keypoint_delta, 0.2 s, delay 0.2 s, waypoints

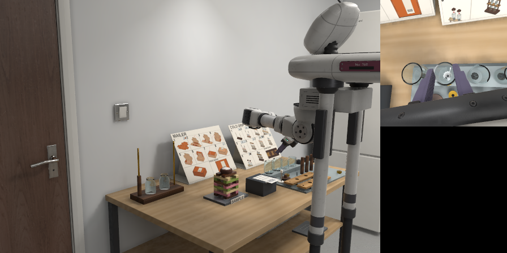R 512 484 1965, -49 79 37, 60 0 80, 34. Base. Camera 1419, 0 17 99, 100 1 0

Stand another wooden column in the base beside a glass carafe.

R613484528500501501500501501 B500500500
